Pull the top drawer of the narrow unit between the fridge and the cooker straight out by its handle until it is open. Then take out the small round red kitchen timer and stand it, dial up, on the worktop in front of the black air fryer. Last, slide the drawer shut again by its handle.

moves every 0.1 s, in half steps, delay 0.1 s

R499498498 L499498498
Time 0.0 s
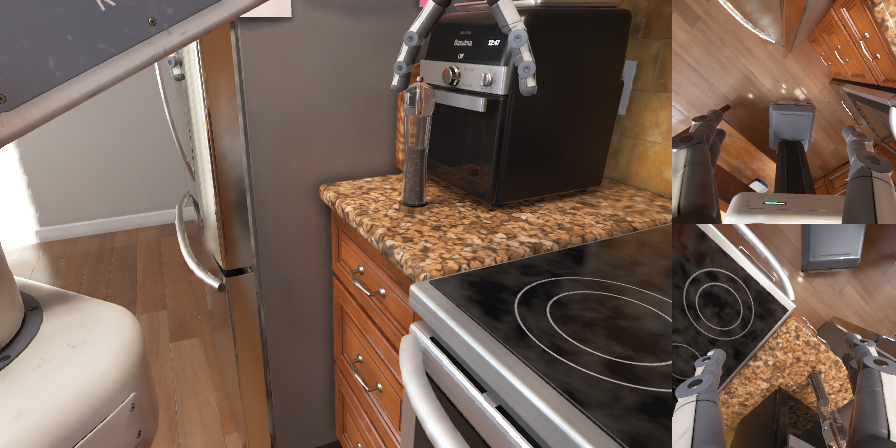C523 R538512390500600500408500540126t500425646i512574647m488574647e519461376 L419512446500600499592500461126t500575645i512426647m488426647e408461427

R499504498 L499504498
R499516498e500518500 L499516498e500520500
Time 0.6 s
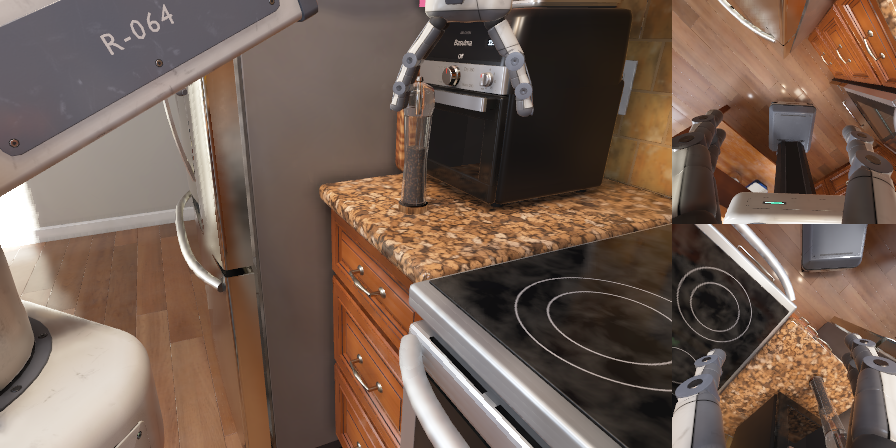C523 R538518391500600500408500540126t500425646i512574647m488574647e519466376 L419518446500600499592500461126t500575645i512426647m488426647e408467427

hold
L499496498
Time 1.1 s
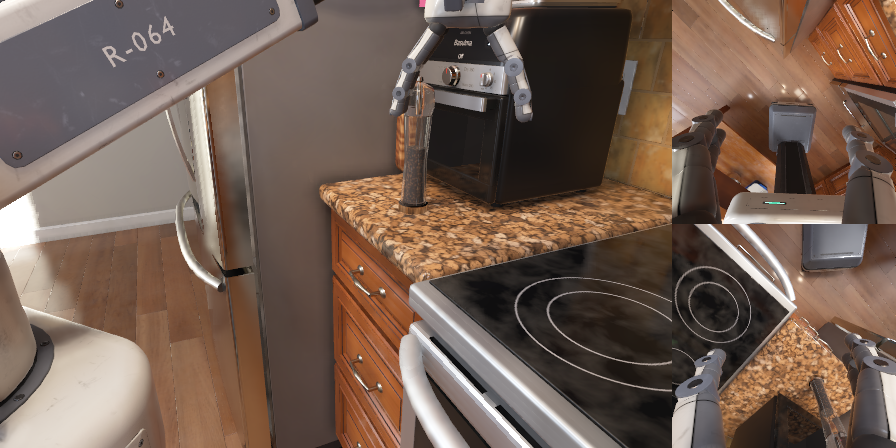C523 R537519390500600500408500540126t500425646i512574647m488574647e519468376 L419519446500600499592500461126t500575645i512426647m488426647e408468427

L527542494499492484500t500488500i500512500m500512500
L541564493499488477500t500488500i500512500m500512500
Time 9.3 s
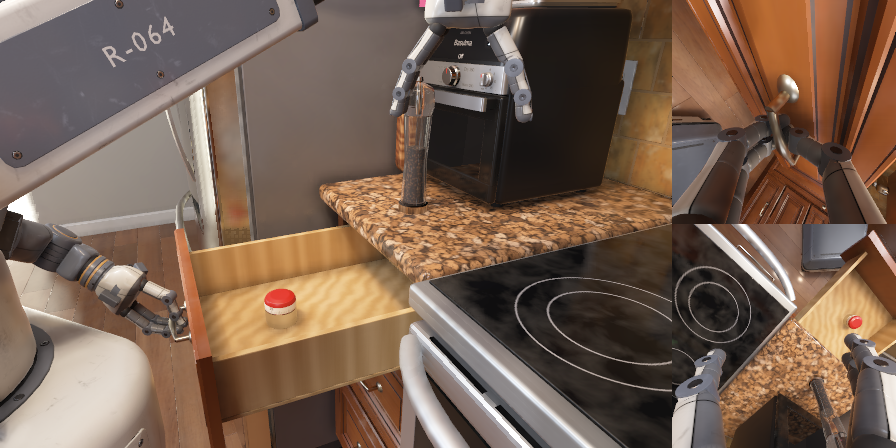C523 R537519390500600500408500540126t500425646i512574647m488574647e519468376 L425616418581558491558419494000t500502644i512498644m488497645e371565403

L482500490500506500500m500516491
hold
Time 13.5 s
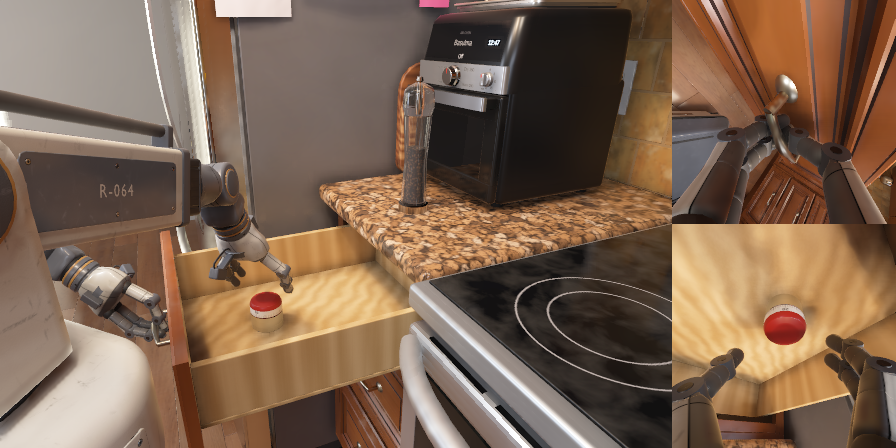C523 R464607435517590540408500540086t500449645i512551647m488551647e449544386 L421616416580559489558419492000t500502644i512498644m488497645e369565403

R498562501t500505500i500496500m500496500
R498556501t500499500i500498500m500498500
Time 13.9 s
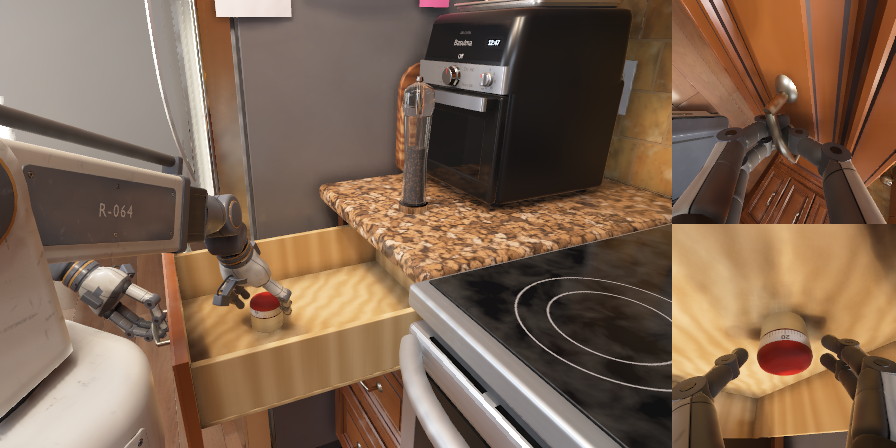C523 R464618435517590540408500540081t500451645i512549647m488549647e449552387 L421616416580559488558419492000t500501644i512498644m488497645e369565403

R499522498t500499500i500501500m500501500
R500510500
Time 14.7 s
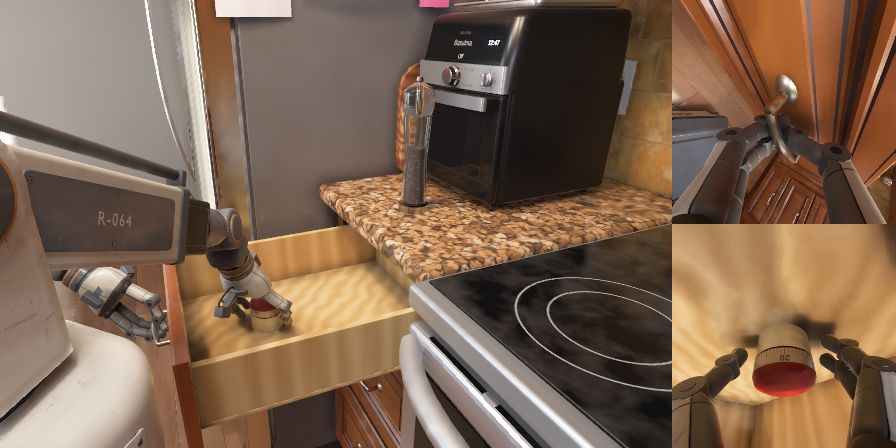C523 R464623435517590540408500540078t500452645i512547647m488547647e449557388 L421616416580559488558419492000t500501644i512498644m488497645e369565403

Rt500503500i500495500m500495500
Ri500495500m500495500
Rt500502500i500495500m500495500
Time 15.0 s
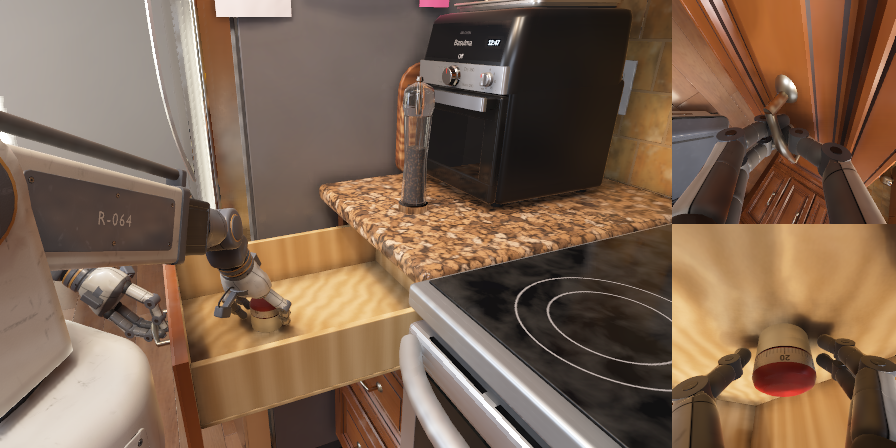C523 R464623435517590540408500540072t500455645i512544647m488544647e449557388 L421616416580559488558419492000t500501644i512498644m488497645e369565403

Rt500504500i500495500m500495500
Rt500505500i500495500m500495500
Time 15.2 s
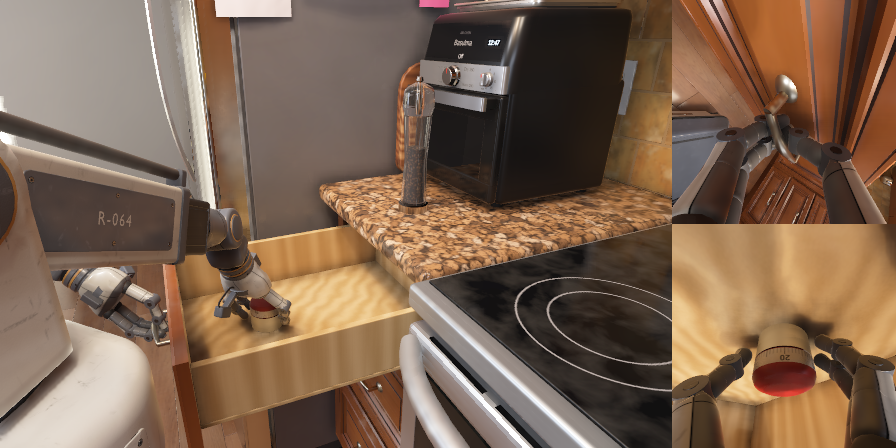C523 R464623435517590540408500540068t500456645i512541647m488541647e449557388 L421616416580559488558419492000t500501644i512498644m488497645e369565403

Rt500505500i500495500m500495500
Rt500505500i500495500m500495500
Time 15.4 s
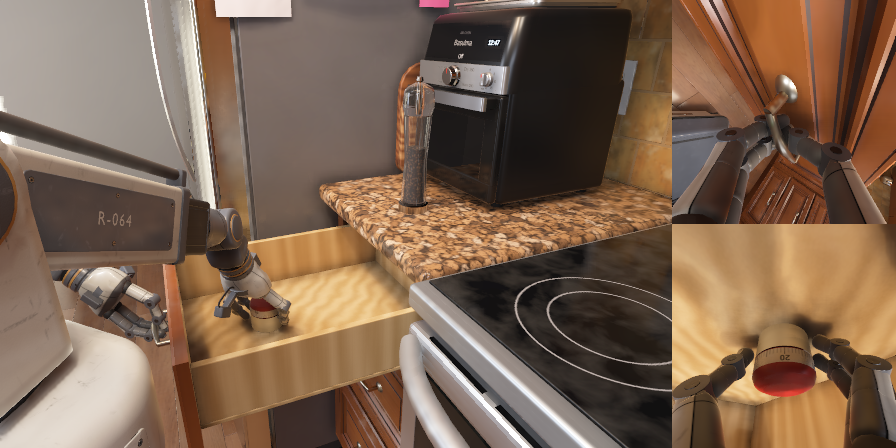C523 R464623435517590540408500540062t500459645i512538647m488538647e449557388 L421616416580559488558419492000t500501644i512498644m488497645e369565403

Rt500505500i500495500m500499500
Rt500499500i500495500
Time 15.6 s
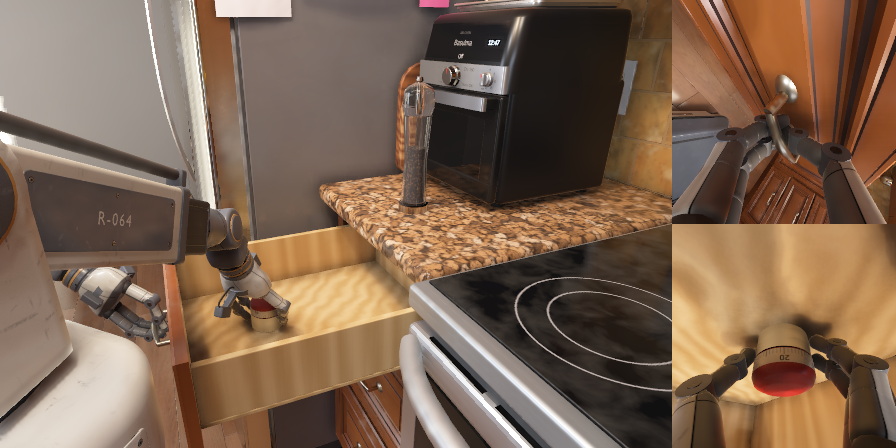C523 R464623435517590540408500540057t500461646i512534647m488536647e449557388 L421616416580559488558419492000t500501644i512498644m488497645e369565403

Rt500501500i500499500m500499500 Li500513494
Rt500508499i500494499m500493499
Rt500517497i500489498m500487498
Rt500522495i500485497m500484497
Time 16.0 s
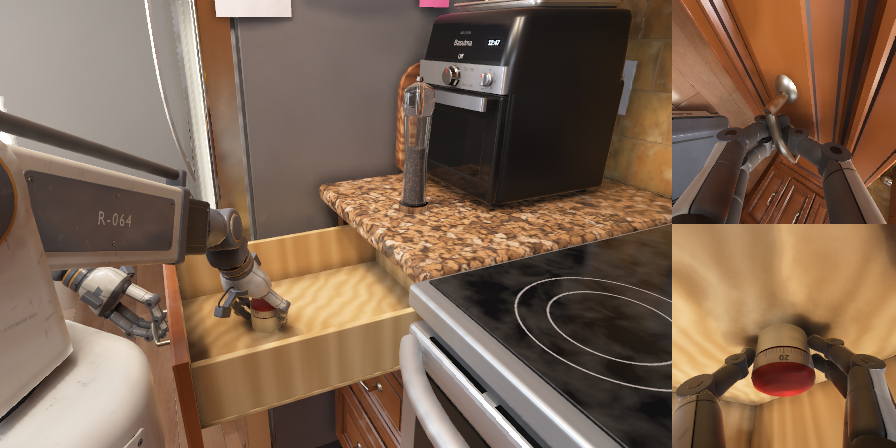C523 R464623435517590540408500540054t500463645i512532647m488535647e449557388 L421616416580559488558419492000t500501644i512498644m488497645e369565403

R499494498i500485496
R499478498t500521495i500484496m500483496
R499458498m500482496
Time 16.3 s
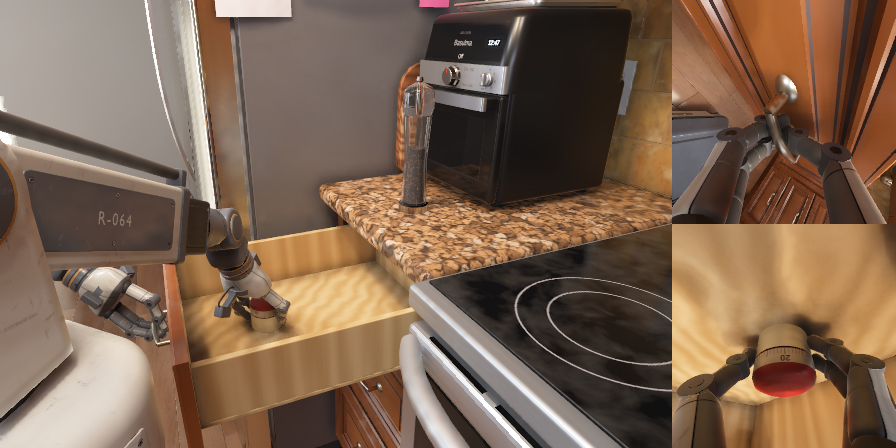C523 R464622435517590540408500540053t500463645i512532647m488535647e449557388 L421616416580559488558419492000t500501644i512498644m488497645e369565403

R499434496t500521495
R499418496
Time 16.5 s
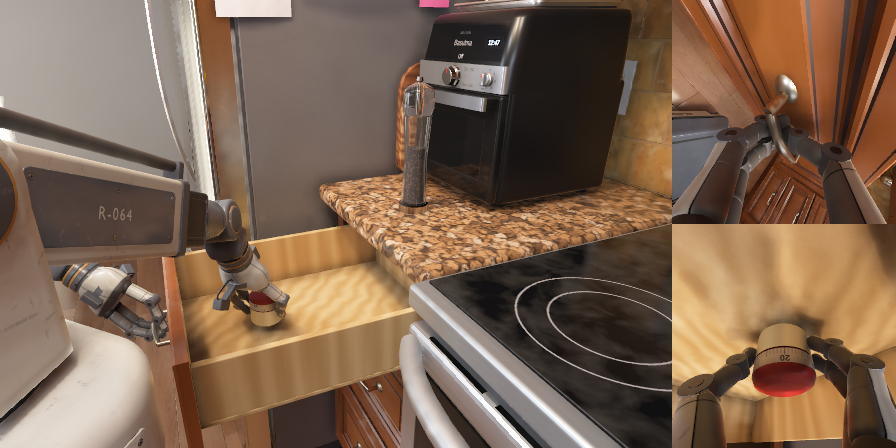C523 R464616435517590540408500540053t500463645i512532647m488535647e449551387 L421616416580559488558419492000t500501644i512498644m488497645e369565403

R499410496
R498414497
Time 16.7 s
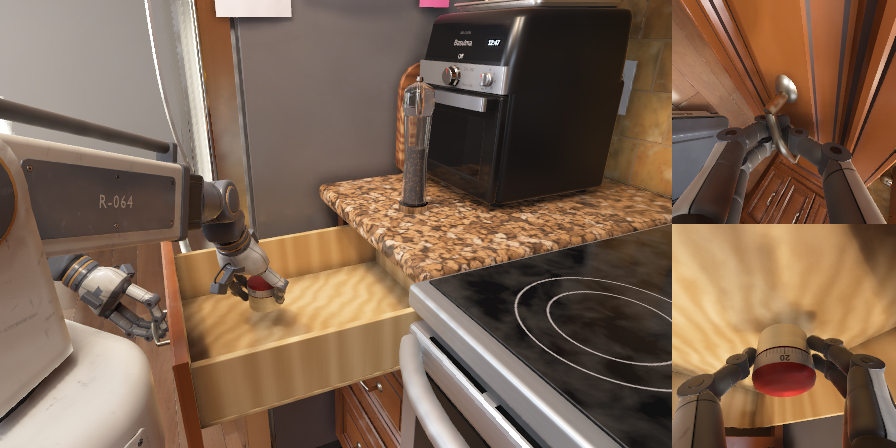C523 R464607434517590540408500540053t500463645i512532647m488535647e449544386 L421616416580559488558419492000t500501644i512498644m488497645e369565403

R498430497
R499450498
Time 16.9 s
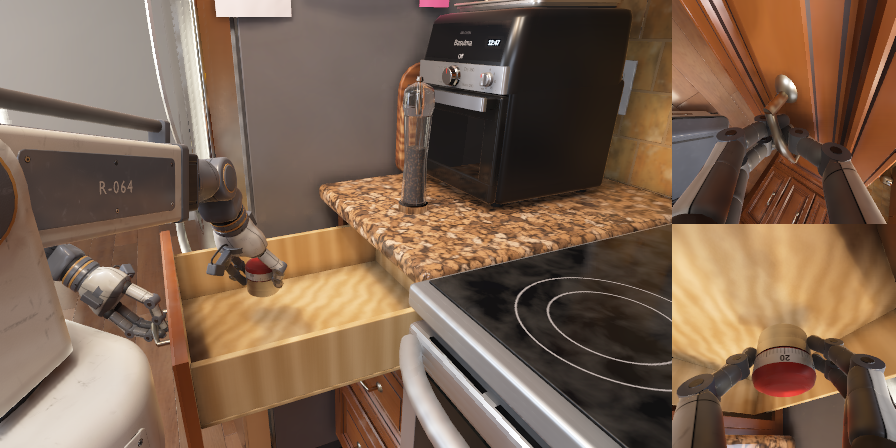C523 R464601434517590540408500540053t500463645i512532647m488535647e448540386 L421616416580559488558419492000t500501644i512498644m488497645e369565403

R500472500
hold
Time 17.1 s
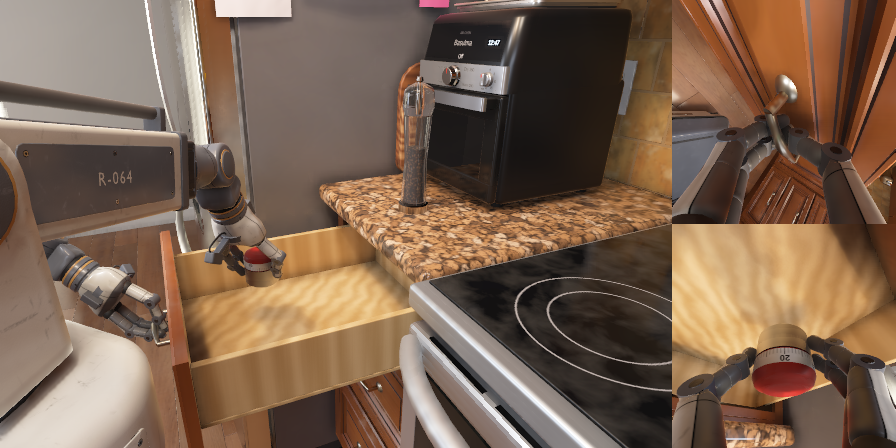C523 R464596434517590540408500540053t500463645i512532647m488535647e448536385 L421616416580559488558419492000t500501644i512498644m488497645e369565403

R501496497
hold
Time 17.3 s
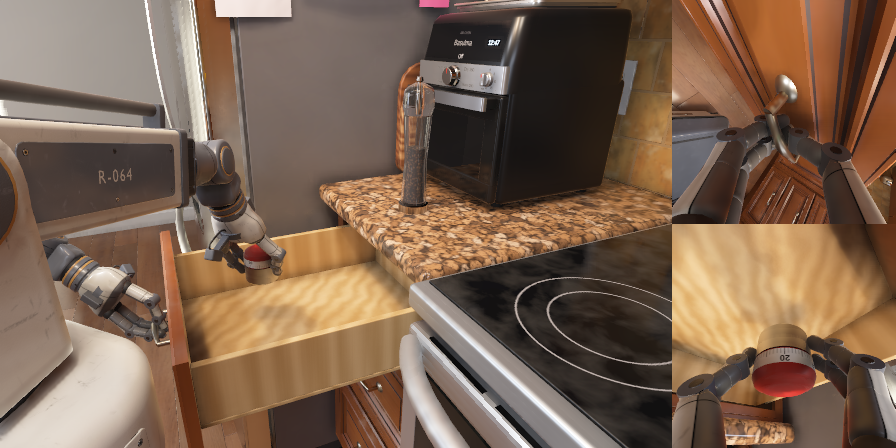C523 R464596434517590540408500540053t500463645i512532647m488535647e448535385 L421616416580559488558419492000t500501644i512498644m488497645e369565403

hold
hold
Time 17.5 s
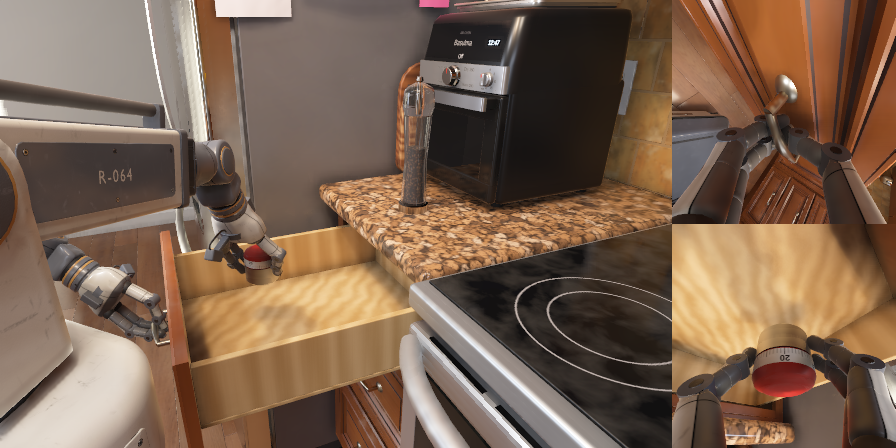C523 R464596434517590540408500540053t500463645i512532647m488535647e448535385 L421616416580559488558419492000t500501644i512498644m488497645e369565403

R507476514
R516454532
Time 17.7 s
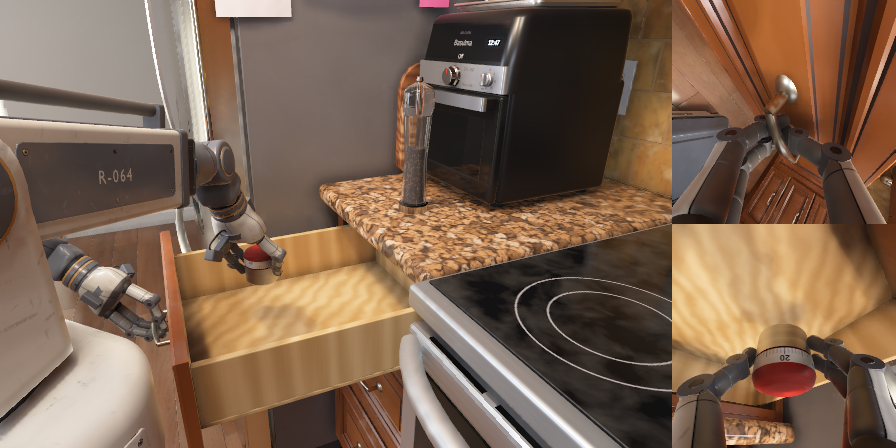C523 R464595435517590540408500540053t500463645i512532647m488535647e449535386 L421616416580559488558419492000t500501644i512498644m488497645e369565403

R527434549
R532426556
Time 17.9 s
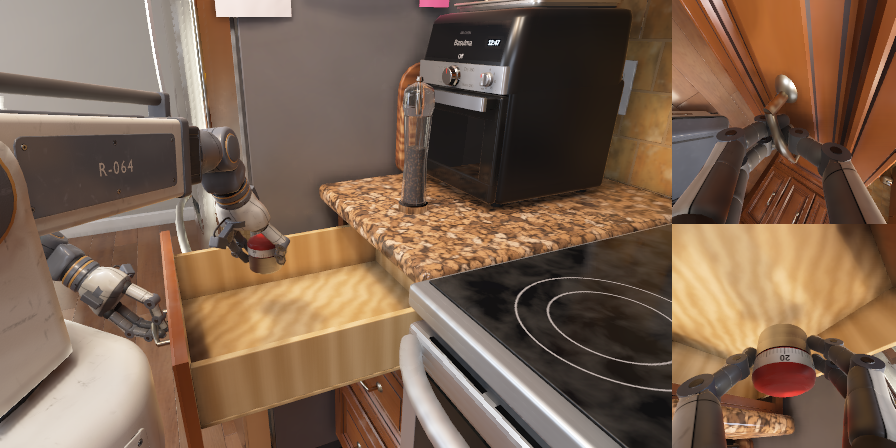C523 R466590438517590540408500540053t500463645i512532647m488535647e450532388 L421616416580559488558419492000t500501644i512498644m488497645e369565403

R535418561
R539418563
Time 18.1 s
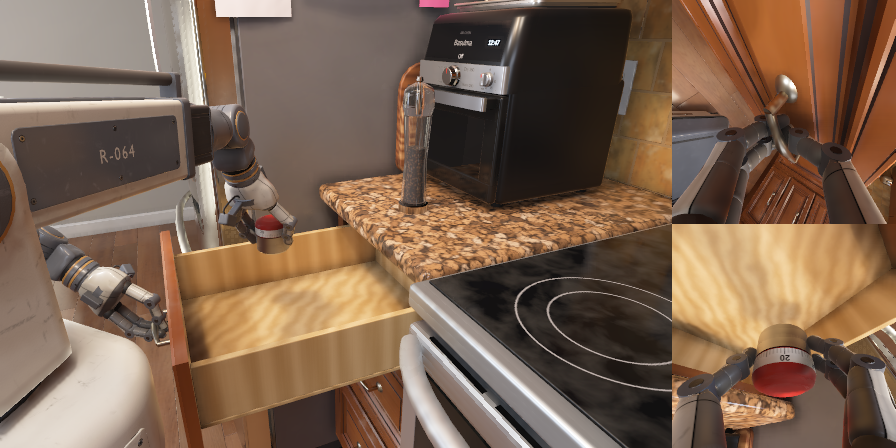C523 R470581446517590540408500540053t500463645i512532647m488535647e454524397 L421616416580559488558419492000t500501644i512498644m488497645e369565403

R544420567
R549426568 Lt500478485i500512495
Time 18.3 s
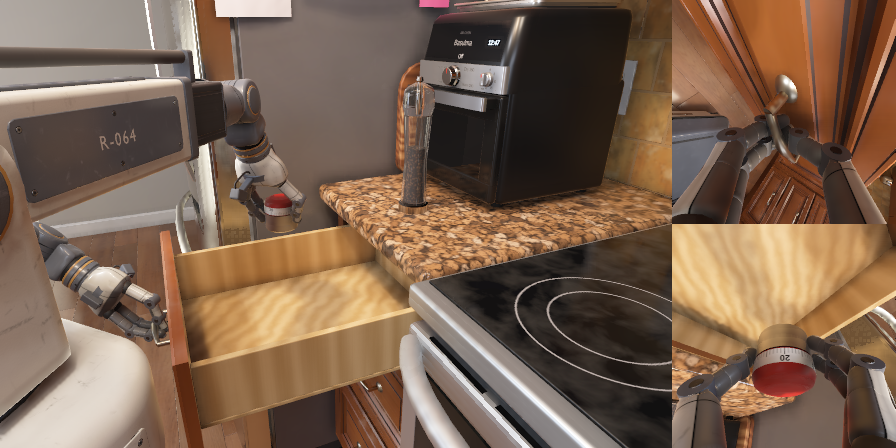C523 R473575451517590540408500540053t500463645i512532647m488535647e456521400 L421616416580559488558419492000t500501644i512498644m488497645e369565403

R559436569
R566448569
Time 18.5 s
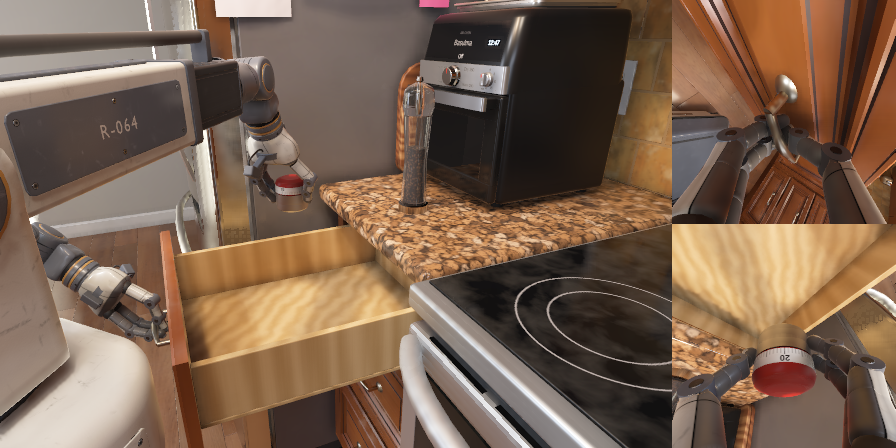C523 R480566460517590540408500540053t500463645i512532647m488535647e463512411 L421616416580559488558419492000t500501643i512498644m488497645e369565403

R575462568
R581472566
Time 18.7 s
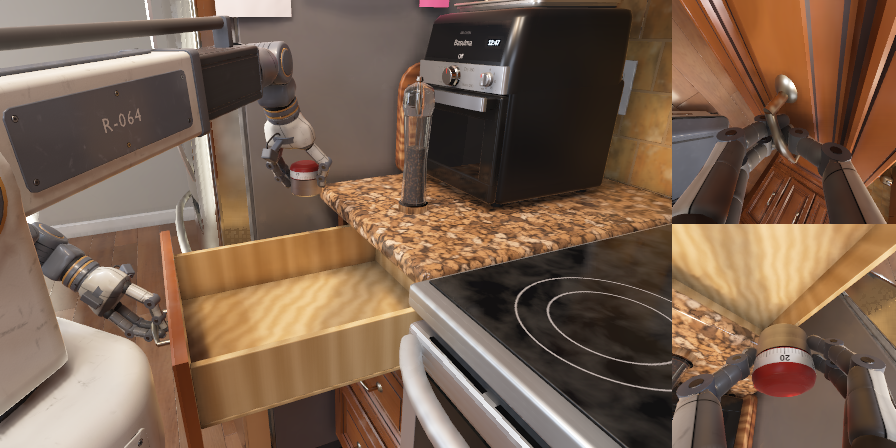C523 R486563466517590540408500540053t500463645i512532647m488535647e466510415 L421616416580559488558419492000t500501643i512498644m488497645e369565403

R585484564
R583492561
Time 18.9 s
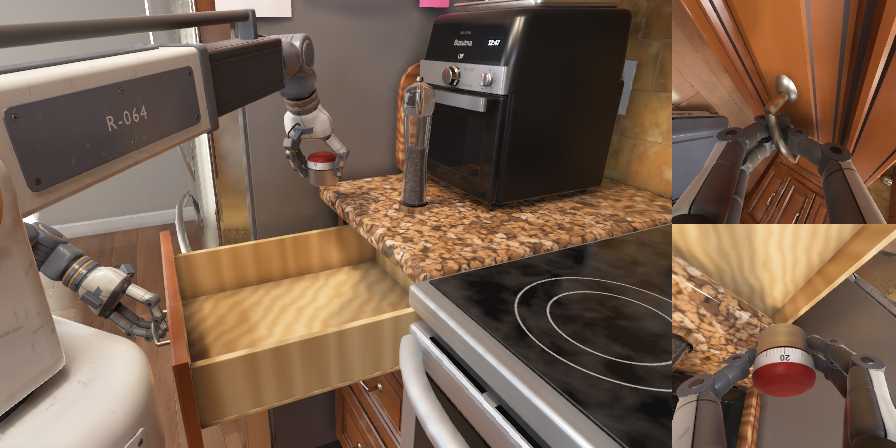C523 R494561473517590540408500540053t500463645i512532647m488535647e473508423 L421616416580559489558419492000t500501643i512498644m488497645e369565403

R578502554
R570510545
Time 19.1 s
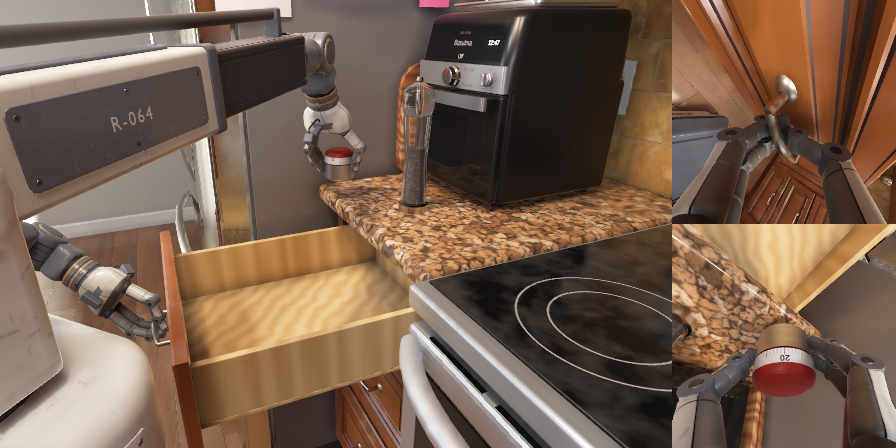C523 R503561479517590540408500540053t500463645i512532647m488535647e481507430 L421616416580559489558419492000t500501643i512498644m488497645e369565403

R555522536
R541532526
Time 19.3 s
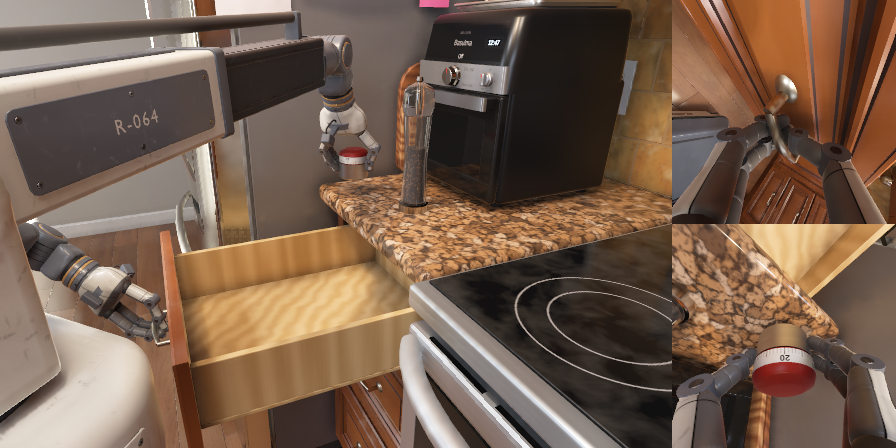C523 R510562484517590540408500540053t500463645i512532647m488535647e488508435 L421616416580559489558419492000t500501643i512498644m488497645e369565403

R524536515
R512534507
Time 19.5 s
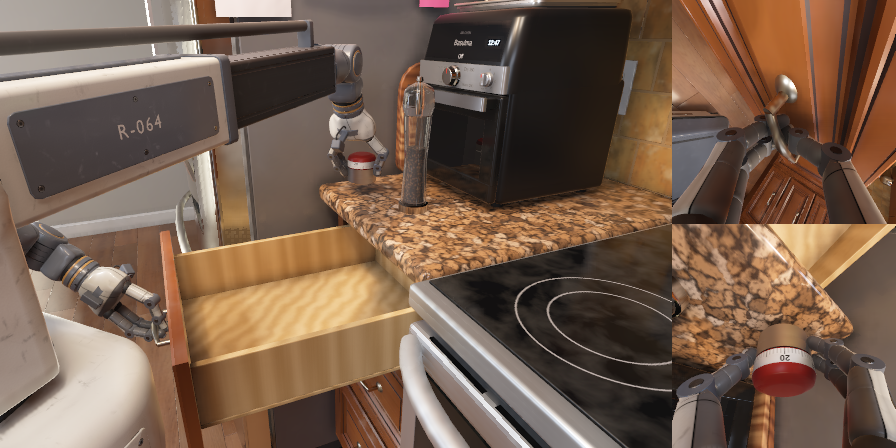C523 R514567487517590540408500540053t500463645i512532647m488535647e493513439 L421616416580559489558419492000t500501643i512498644m488497645e369565403

R503528501
R499518498
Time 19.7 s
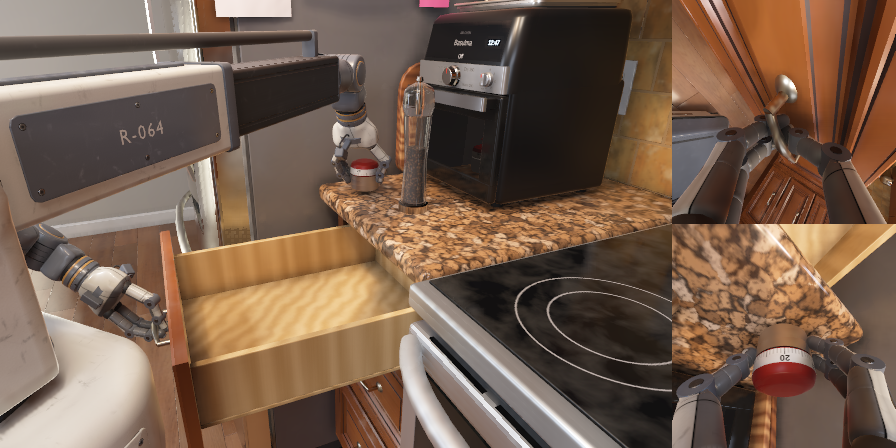C523 R515570487517590540408500540053t500463645i512532647m488535647e493515439 L421616416580559489558419492000t500501643i512498644m488497645e369565403

R498508497
hold
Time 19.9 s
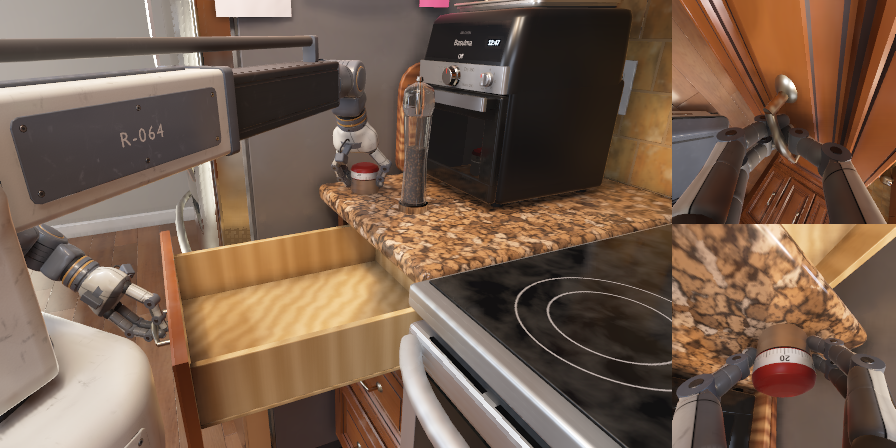C523 R515572487517590540408500540053t500463645i512532646m488535647e493517439 L421616416580559489558419492000t500501643i512498644m488497645e369565403

hold
R499502498t500511499i500492499m500491499
Rt500499500i500500501m500500501
Rt500499500i500501500m500501500
Rt500498500i500503500m500503500
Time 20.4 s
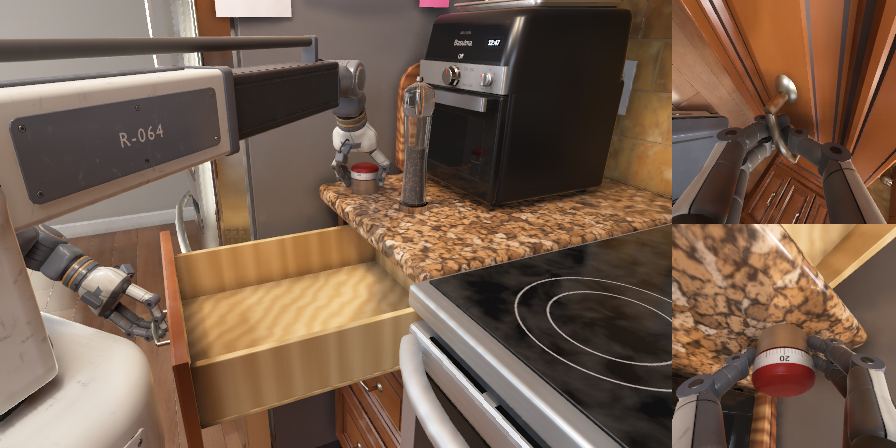C523 R515572487517590540408500540056t500461645i512533647m488536647e493517439 L421616416580559489558419492000t500501643i512498644m488497645e369565403

Rt500497500i500504500m500504500
Rt500492500i500511500m500508500
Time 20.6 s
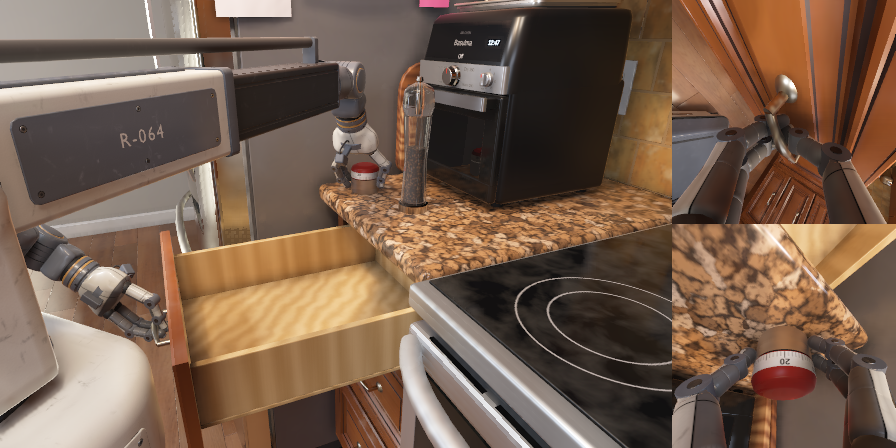C523 R515572487517590540408500540059t500460645i512535647m488538647e493518439 L421616416580559489558419492000t500501643i512498644m488497645e369565403

Rt500485500i500517500m500514500
Rt500489500
